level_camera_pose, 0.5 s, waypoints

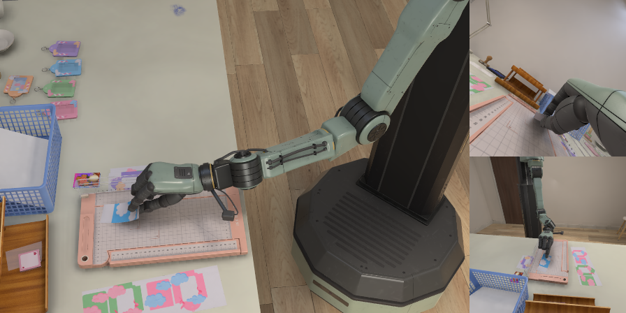R -207 1123 813, -70 71 -8, -70 -71 -8, 0, tips 19 48 149, 22 66 151, 8 53 80, -13 50 71. Camera 1173, 1 76 65, 100 -1 0
R448781453430571492430429492000t500500500i500500500m500500500r500500500

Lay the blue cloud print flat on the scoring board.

R457778455431572490429430492023t500479499i497520499m500499509r500498508
